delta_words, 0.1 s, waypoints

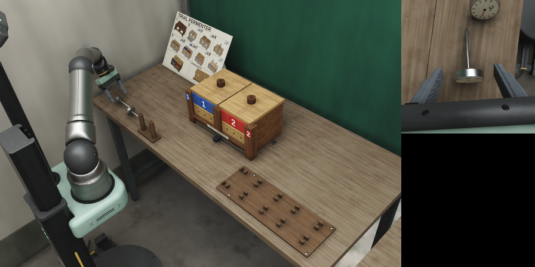R -512 1189 1665, 36 89 -27, -59 0 -81, 75. Base. Camera 1234, -6 66 75, 100 9 0

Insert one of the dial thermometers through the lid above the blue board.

R down 28 cw 1 B500500500
